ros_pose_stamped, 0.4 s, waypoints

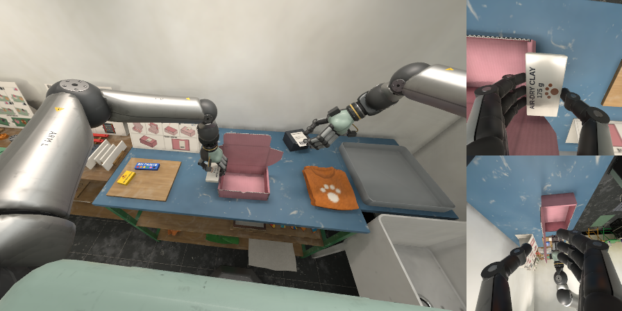R 619 -240 1114, 0 64 -77, -100 -1 -1, 42, tips 0 -30 145, 23 29 146, 0 29 146, -23 29 147. L 550 142 943, 0 1 -100, -1 100 1, 51, tips 0 34 145, 23 -35 146, 0 -35 146, -23 -34 146. Base. Head 6 49. Camera 134 8 1534, 65 7 -76, 10 -99 0
right_pose: {position: {x: 0.6188, y: -0.2400, z: 1.1139}, orientation: {x: -0.669, y: 0.660, z: 0.240, w: 0.244}}
right_gripper: {position: 0.0416}
right_thumb: {thumb_x: 0.0000, thumb_y: -0.0303, thumb_z: 0.1449}
right_index: {index_x: 0.0230, index_y: 0.0285, index_z: 0.1464}
right_middle: {middle_x: 0.0000, middle_y: 0.0289, middle_z: 0.1465}
right_ring: {ring_x: -0.0230, ring_y: 0.0292, ring_z: 0.1468}
left_pose: {position: {x: 0.5501, y: 0.1420, z: 0.9429}, orientation: {x: -0.005, y: 1.000, z: 0.003, w: 0.001}}
left_gripper: {position: 0.0506}
left_thumb: {thumb_x: 0.0000, thumb_y: 0.0336, thumb_z: 0.1447}
left_index: {index_x: 0.0230, index_y: -0.0349, index_z: 0.1462}
left_middle: {middle_x: 0.0000, middle_y: -0.0347, middle_z: 0.1462}
left_ring: {ring_x: -0.0230, ring_y: -0.0345, ring_z: 0.1462}
base: {forward: 0.0000, left: 0.0000, turn_left: 0.000}
head: {pan: 0.104, tilt: 0.854}

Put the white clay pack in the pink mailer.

right_pose: {position: {x: 0.6188, y: -0.2408, z: 1.1149}, orientation: {x: -0.669, y: 0.660, z: 0.239, w: 0.245}}
right_gripper: {position: 0.0419}
right_thumb: {thumb_x: 0.0000, thumb_y: -0.0303, thumb_z: 0.1448}
right_index: {index_x: 0.0230, index_y: 0.0288, index_z: 0.1465}
right_middle: {middle_x: 0.0000, middle_y: 0.0293, middle_z: 0.1467}
left_pose: {position: {x: 0.5576, y: 0.0373, z: 0.9358}, orientation: {x: -0.005, y: 1.000, z: 0.003, w: 0.001}}
left_gripper: {position: 0.0359}
left_thumb: {thumb_x: 0.0000, thumb_y: 0.0168, thumb_z: 0.1401}
left_index: {index_x: 0.0230, index_y: -0.0242, index_z: 0.1445}
left_middle: {middle_x: 0.0000, middle_y: -0.0240, middle_z: 0.1445}
left_ring: {ring_x: -0.0230, ring_y: -0.0238, ring_z: 0.1444}
head: {pan: 0.107, tilt: 0.854}
